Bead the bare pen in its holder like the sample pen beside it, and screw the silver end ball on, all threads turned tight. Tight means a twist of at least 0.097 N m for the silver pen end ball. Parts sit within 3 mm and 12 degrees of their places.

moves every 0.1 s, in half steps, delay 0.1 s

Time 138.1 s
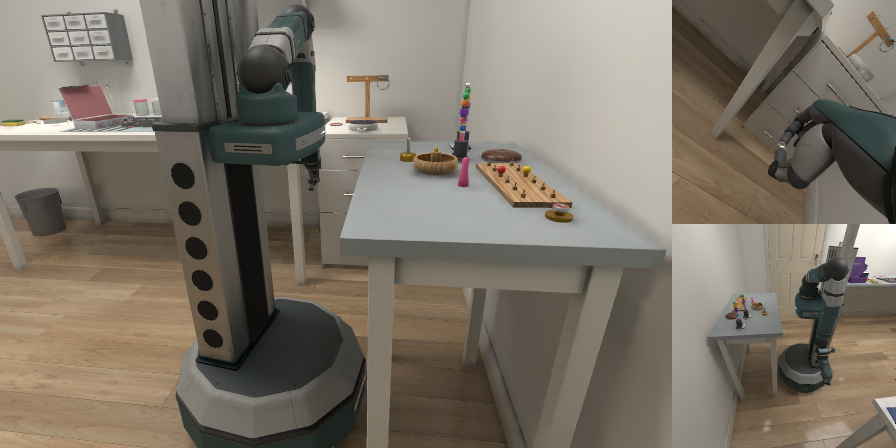C523 R477610606501600507515492599004t517530606i519555608m506544568e474472562

R505392493504502500500m500501498
R505392493504502500500
R507392491506502499500
R507394491506502497500
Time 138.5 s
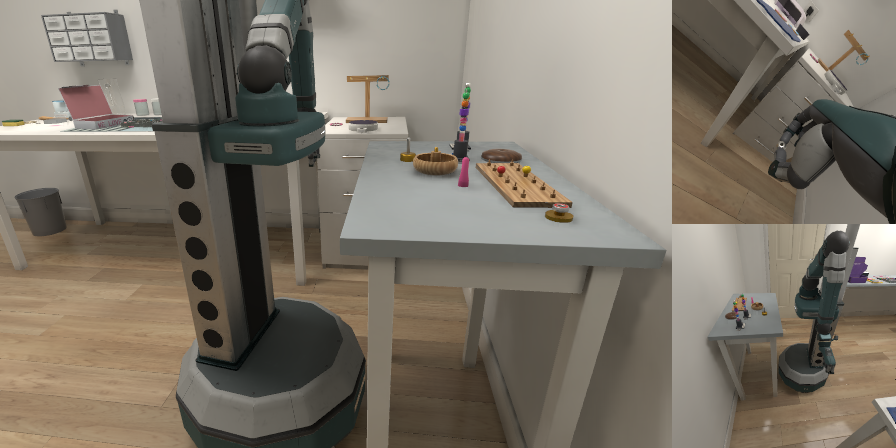C523 R478587605502599511517489598004t517531607i520555608m506545565e473452550

R507394493504502498500
R511392491504502500500
R517392488504504500500
R522396483504506500500
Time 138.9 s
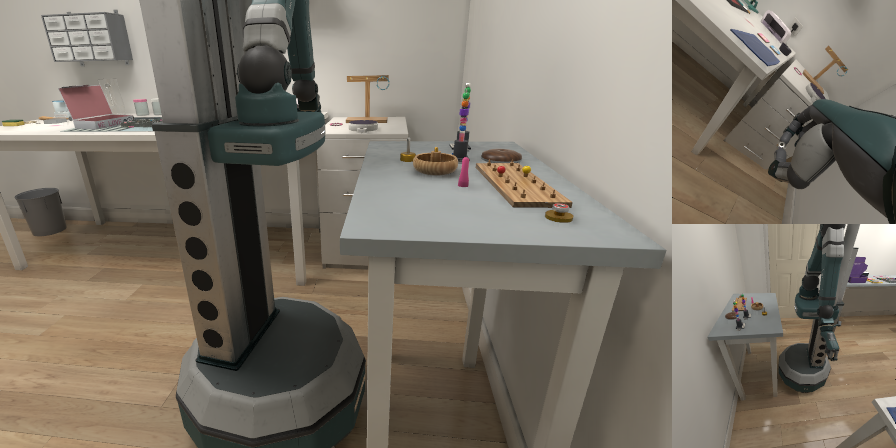C523 R480564603503599515518485597004t517531607i520555608m506545565e470435532

R530398481504508500500
R538402476504510500500
R545406473504512500500
R553412468502514498500
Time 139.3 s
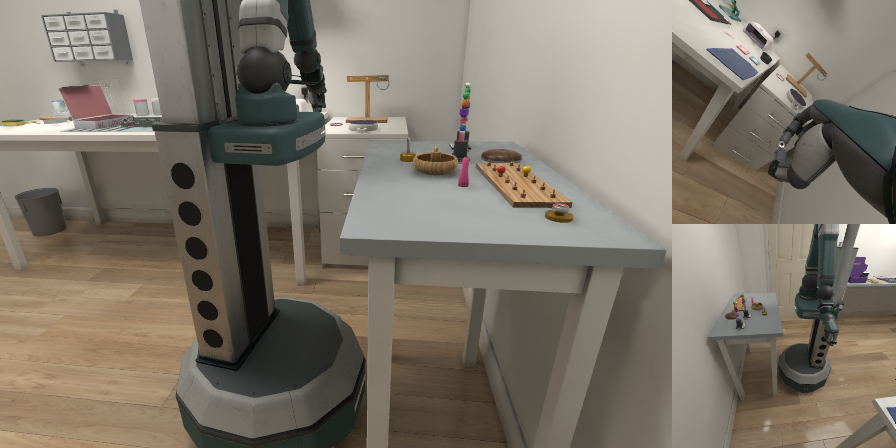C523 R486542599504598518523481595004t517531607i520555608m506545565e468425511

R559416465502516498500
R566422461502518500500
R572428458500520500500
R578434455500522500500
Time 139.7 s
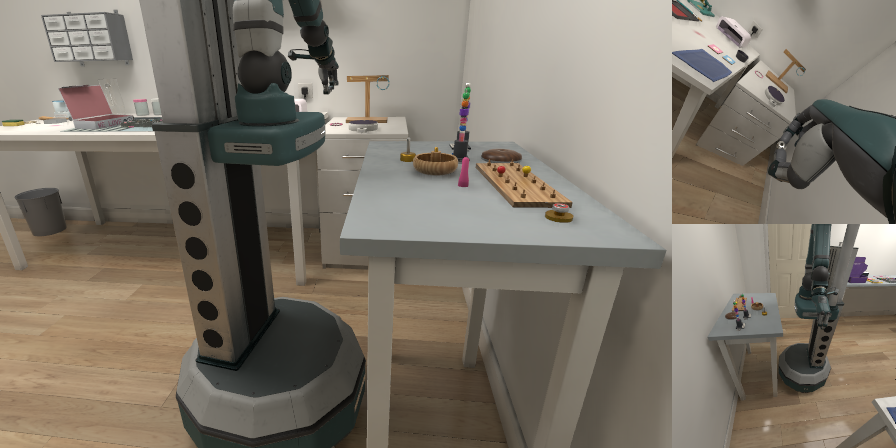C523 R497524592507598520534479592004t517531607i520555608m506545565e464421491

R583438453500524498500
R585442452500524498500
R583446453498524498500
R576452457498522500500
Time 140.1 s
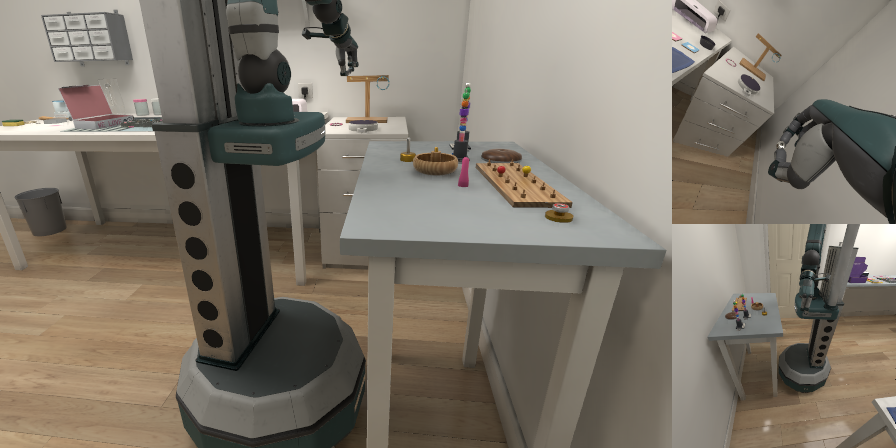C523 R513510582510598518549479585004t517531607i520555608m506545565e459420480

R565460465500518500500
R548472475500512498500
R530484483500508498500
R515492490i500496498
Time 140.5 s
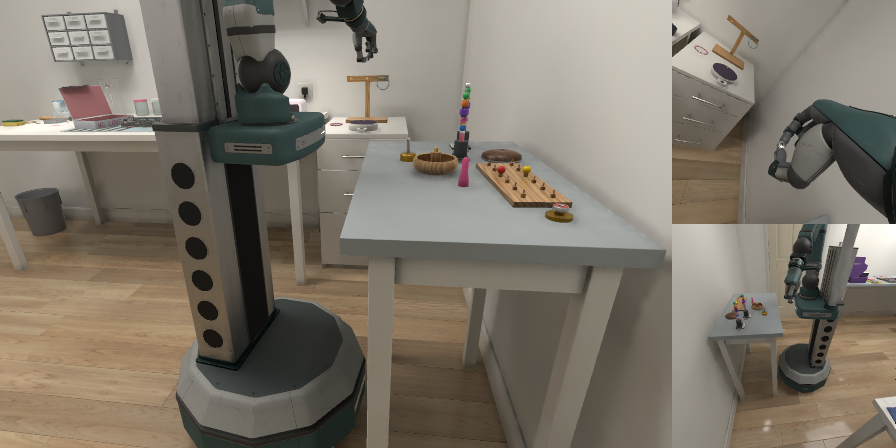C523 R526502575512598517559479578004t517531607i520555608m506545565e456421477

Rt500501499i500497498m500499501
Rm500499502
hold
R504500498m500500502
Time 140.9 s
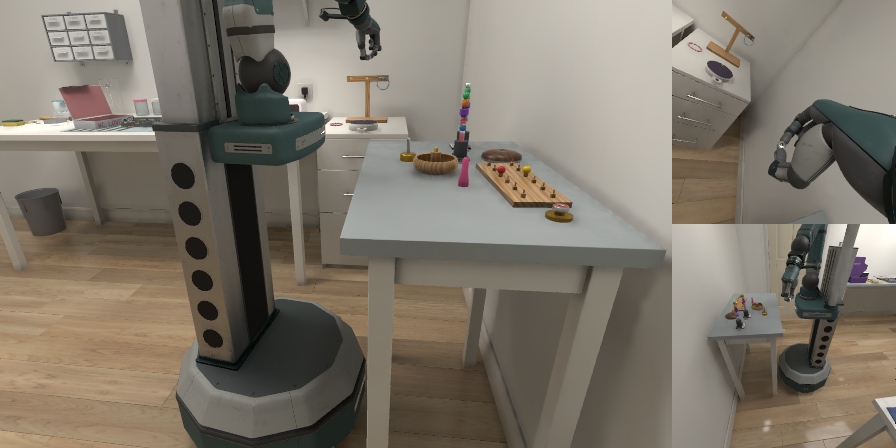C523 R528501574513598517561479577004t517531606i519555608m506544566e456421477

R511500489500504500500
R519498474500508500500
R537496452500516500500
R553494432500522500500
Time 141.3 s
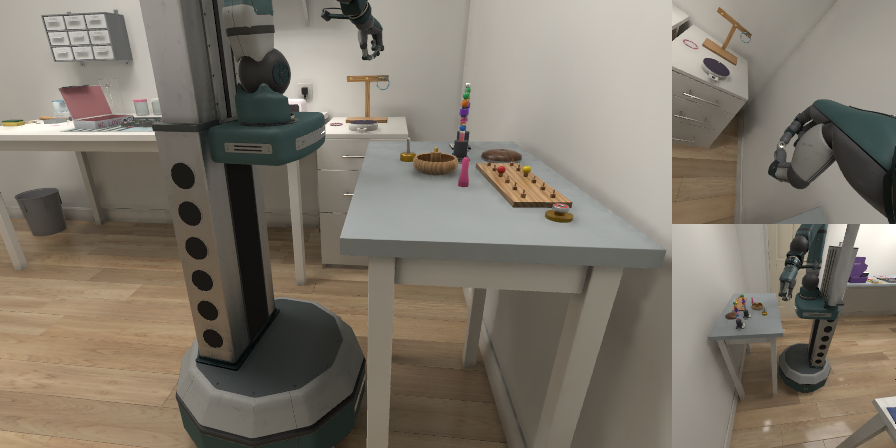C523 R530501572513598516563479575004t517531606i519555608m506544568e455421477

R564494421498526500500
R569494414498528500500
R568496408500530498500
R568496404500530498500
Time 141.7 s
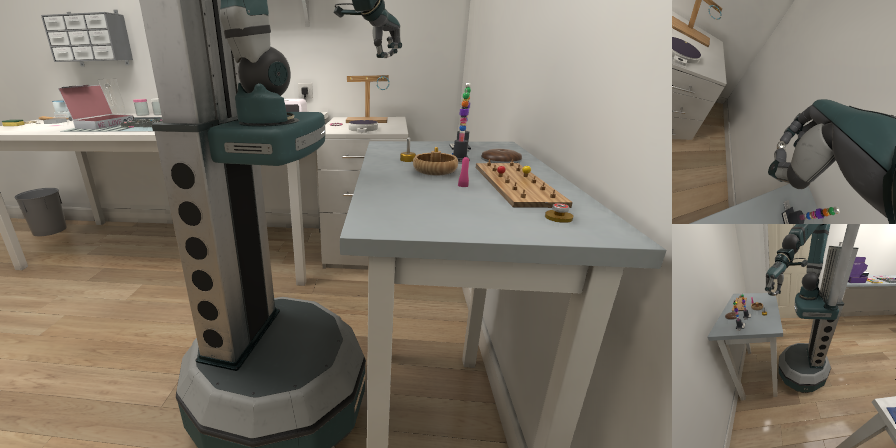C523 R542500556516598513575479562004t517531606i519555608m506544568e451421476

R562496403498530500500t500502499i501496498m500500499
R559496399498530500500m500500498
R555498395498530498500
R548500392498530498500m500500498
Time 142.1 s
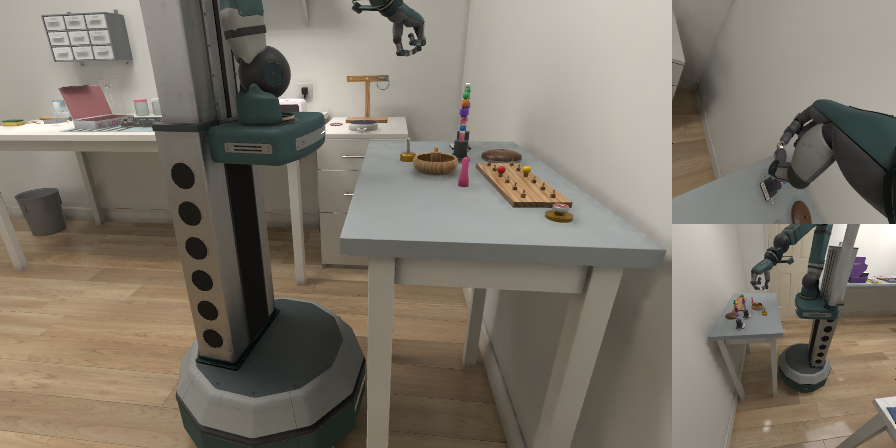C523 R555499537518598510587479545003t517531607i519555608m506544567e448422477

R542500391500530498500
R538502389500532500500
R534504388498530500500
R530506386498530500500
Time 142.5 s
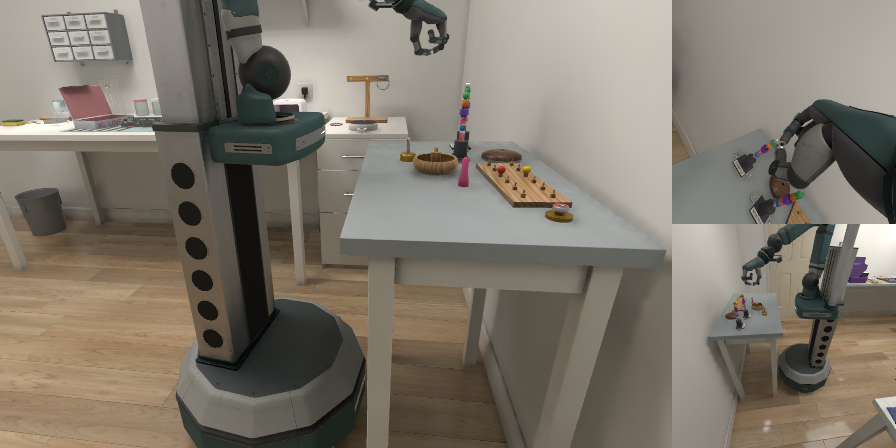C523 R563499515520598506595479524003t517531607i520555608m506544565e447422480

R524508385498530498500
R519510383498530498500
R513514384498530500500
R509516384498530500500
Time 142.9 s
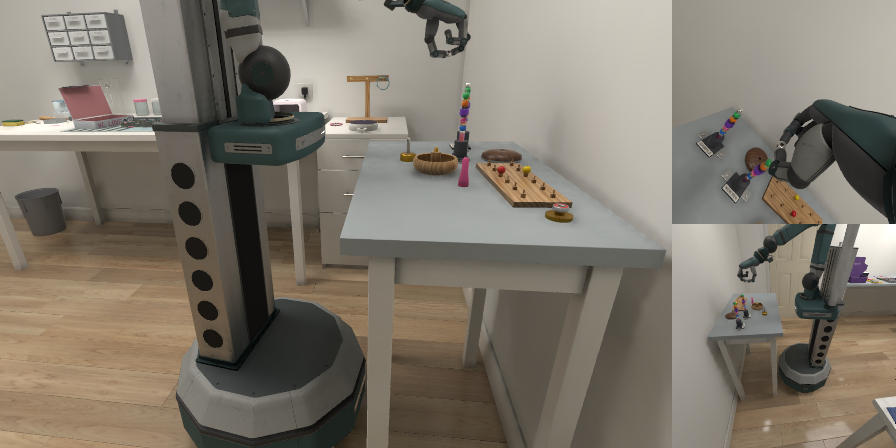C523 R568501493521598501598479504003t517531607i520555608m506544565e448421484

R505518385498530500500
R499522385498530500500
R495524384498528500500
R493526384498528500500
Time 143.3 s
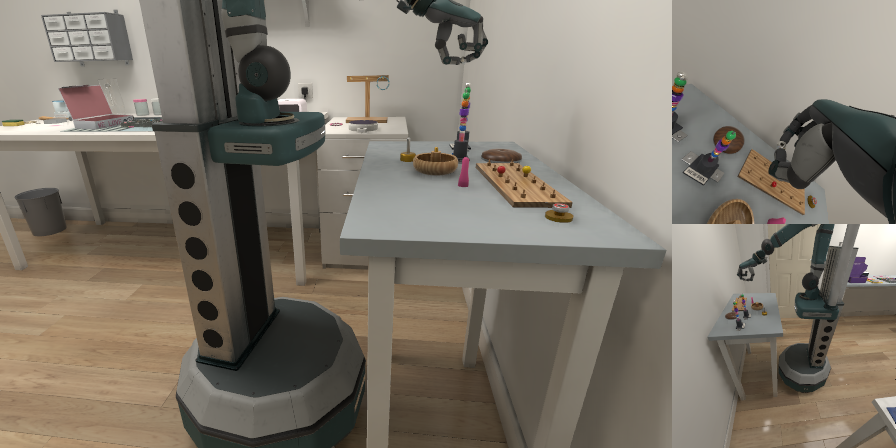C523 R569504470520598497596479483003t517531607i520555608m506544565e452421486

R491528386498528500500
R490532388500528500500
R488538389500526502500
R484542391500524504500
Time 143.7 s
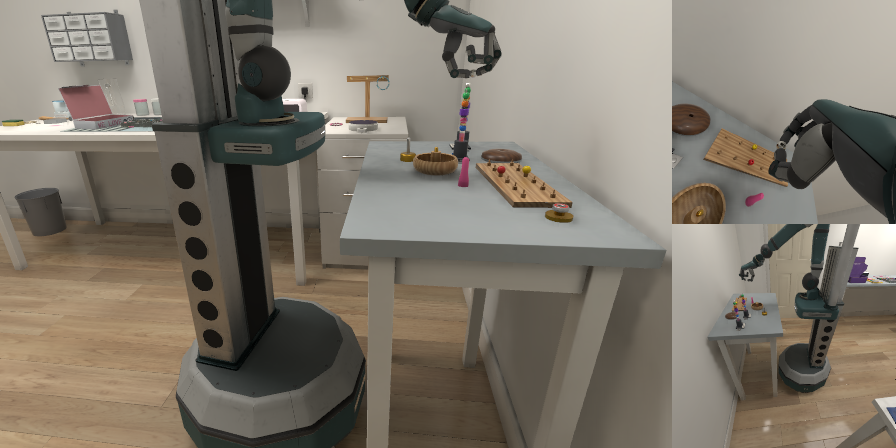C523 R568510447519598493591480464003t517531607i520555608m506544565e459420485

R482546393501524506500
R478548396503524506500
R477554398503522508500
R473558402503520508500
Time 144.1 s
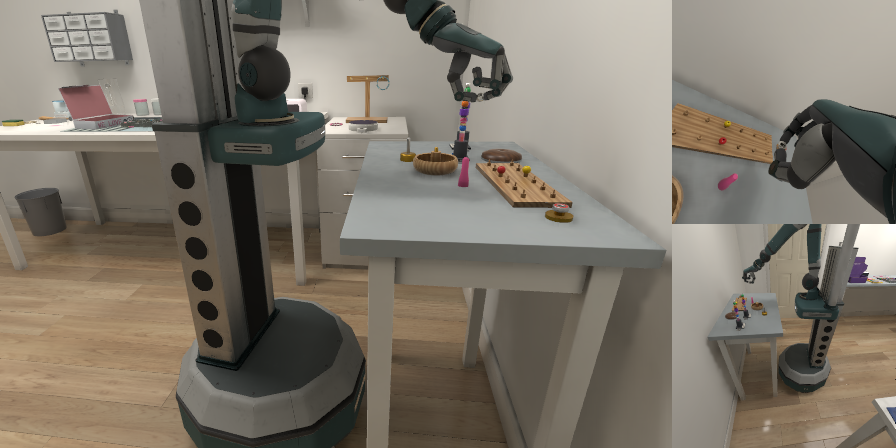C523 R565520426514599492584484448003t517531607i520555608m506544565e470421479

R473560404505520508500
R471560405505520508500
R474562406505520508500
R474566414505518508500
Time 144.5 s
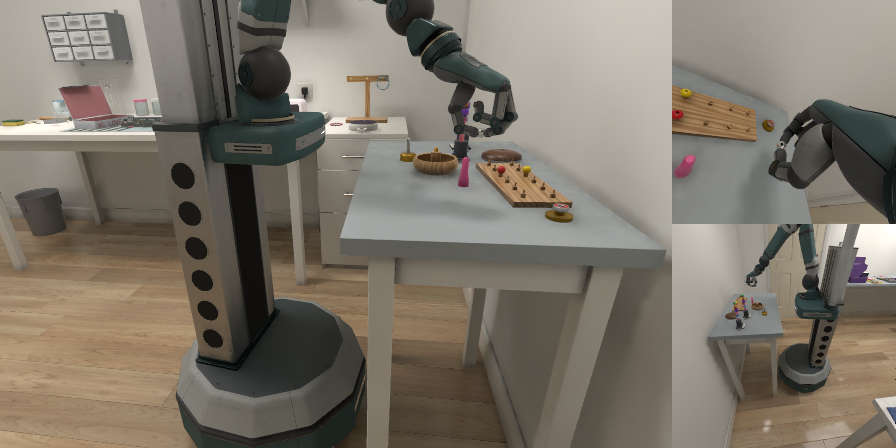C523 R559532407507600494576491435003t517531607i520555608m506544565e481424468

R478572432505514508500
R484576449505508506500
R491568471505506506500
R494554487
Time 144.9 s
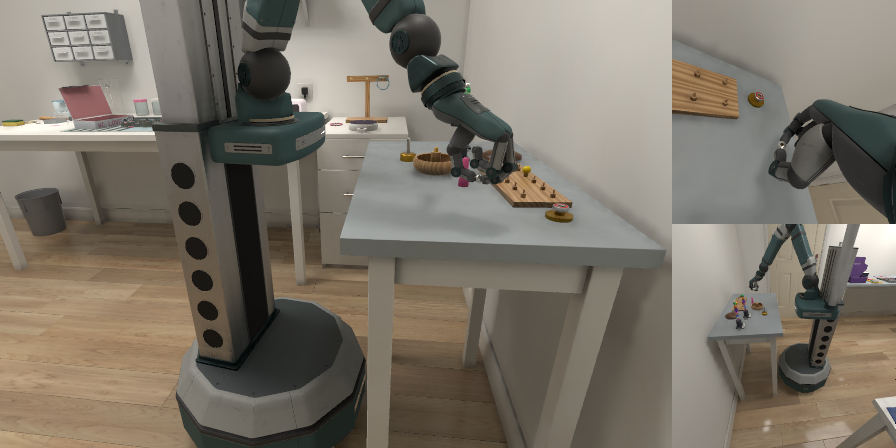C523 R555547393502600498569497428003t517531607i520555608m506544565e490431455

R495538494500500502500i500496499
R498524496t500500499i499497499m500500501
R500516498i500497499m500500502
R500510500
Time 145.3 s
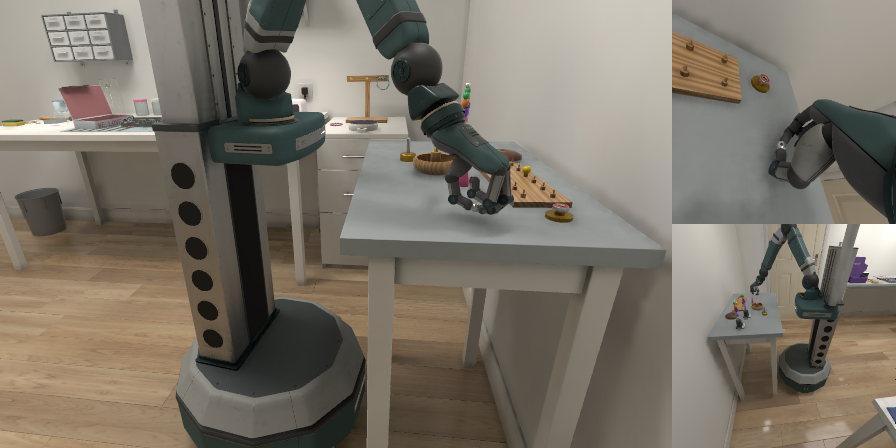C523 R555556391500600500569500427003t517531606i519556609m506544565e494435450

Ri501497498m500500502
R500502500
hold
hold
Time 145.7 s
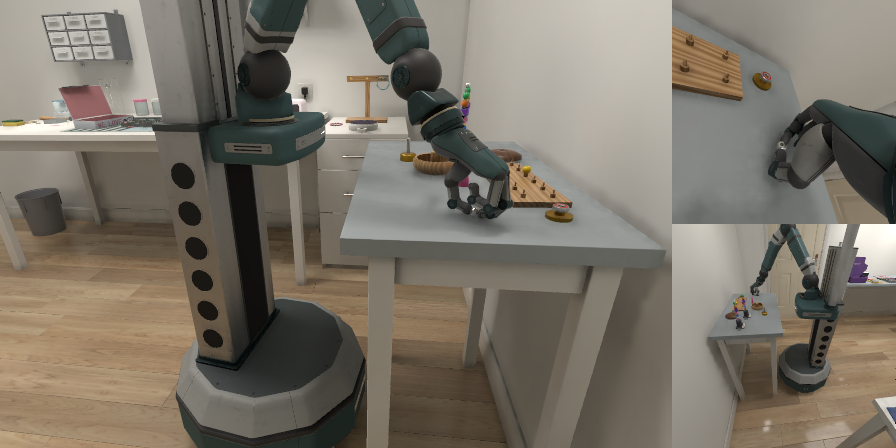C523 R555558391500600500569500427004t517530606i519555608m506544567e495435449

hold
R500502500
R500506500
hold
hold
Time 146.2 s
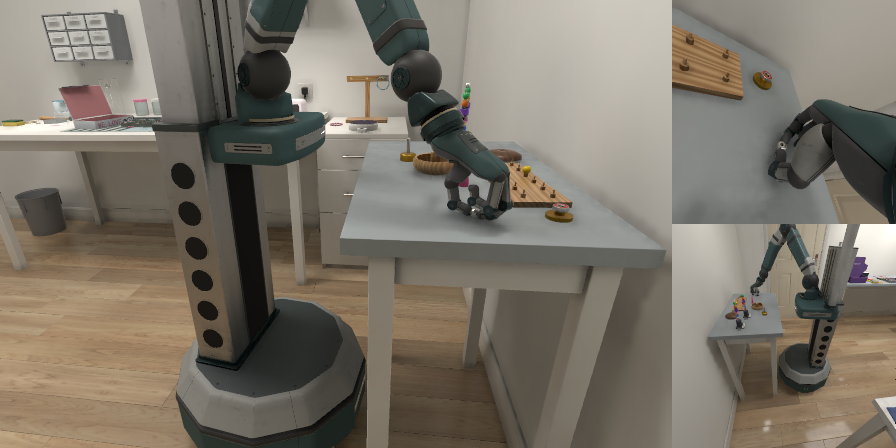C523 R555558391500600500569500427004t517530606i519555608m506544567e495436449

hold
Ri500499499
Rt500501500i500499500
Rt500498500i500502500
Rt500495500i500504500
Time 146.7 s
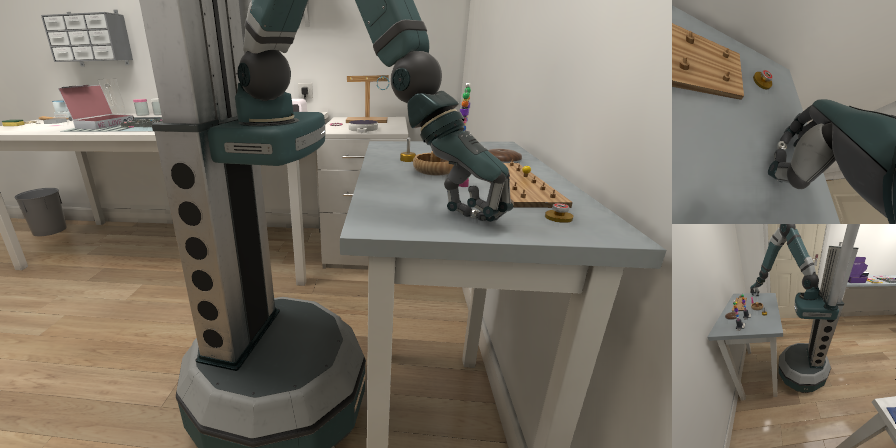C523 R555558391500600500569500427004t517530606i519556608m506544568e495436449

Rt499491501i499513499m500500502
Ri498512499m500500504
Rt500499500i499508500m500500505
Rt500503499i499502500m500500504
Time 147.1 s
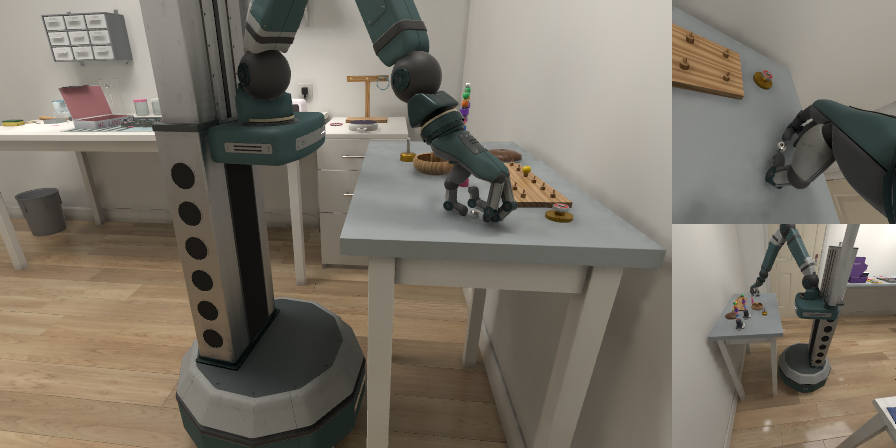C523 R555558391500600500569500427017t517523607i518566608m506544569e495436449

hold
Rm500500502
hold
hold
R500494500
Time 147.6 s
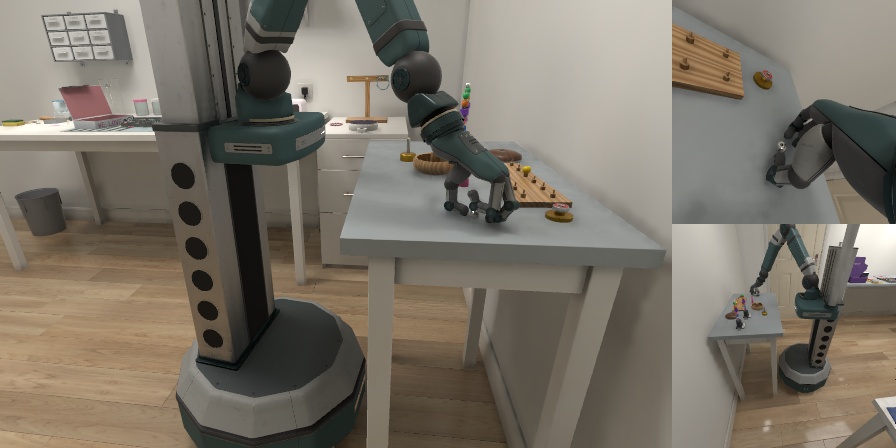C523 R555558391500600500569500427015t517525606i517569608m506544574e495436449

R500484502
R496472502
R489462505
R485460508500502500500
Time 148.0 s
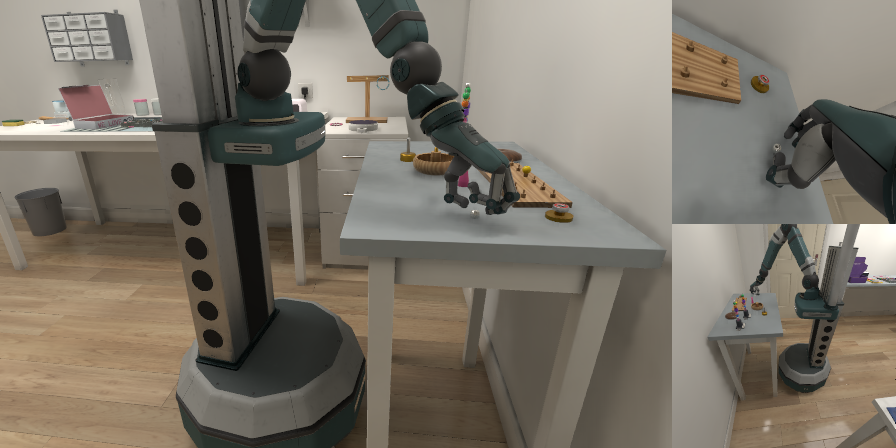C523 R554554391500600500569499427015t517525606i517569608m506544574e494434450

R487470507
R492482505
hold
hold
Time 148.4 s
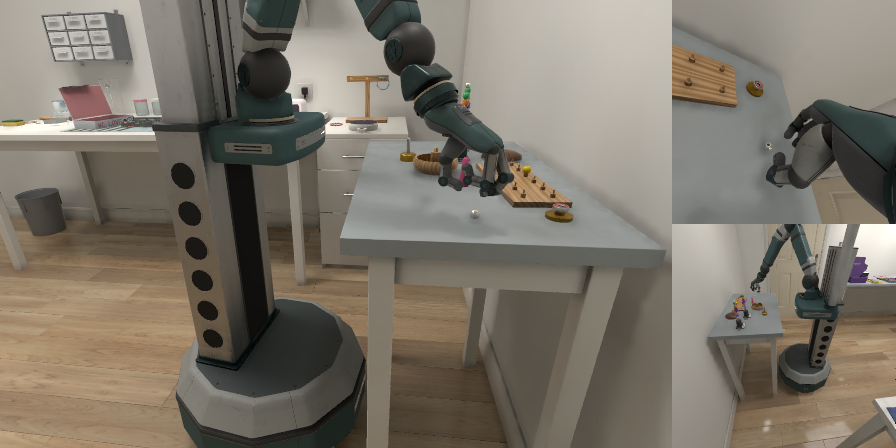C523 R552548393500600500568499427015t517525606i517569608m506544574e489431455

hold
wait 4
R491498511
R481496526
R466496552498498498500
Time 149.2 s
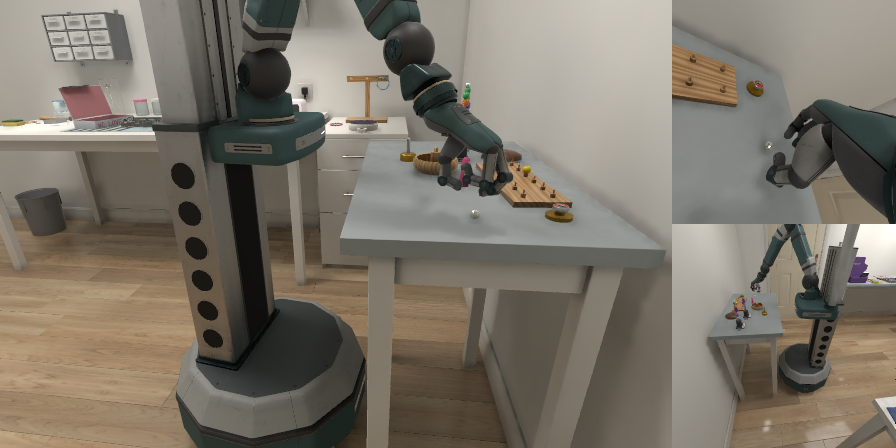C523 R551548393500600500568500427015t517525606i517569608m506544574e489430455

R453498570498496498500
R452500572498496498500
R459500563498496498500
R471500545
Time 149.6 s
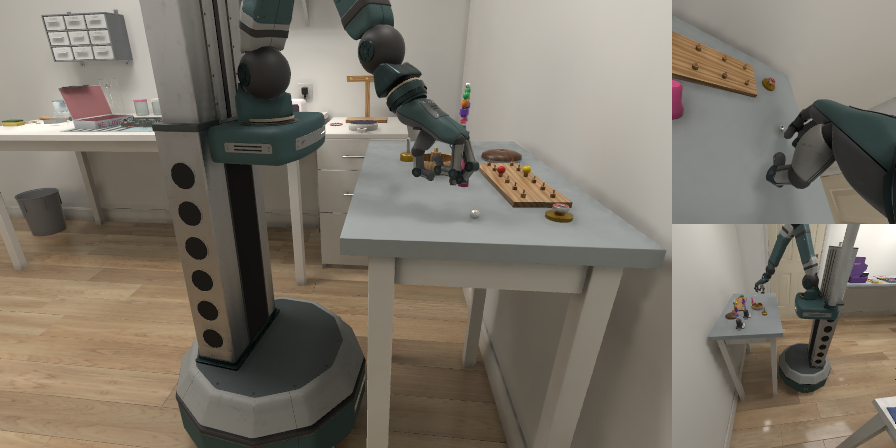C523 R542548406502600498570497428015t517525606i517569608m506544574e482425463

R481500528
R493500513
hold
hold
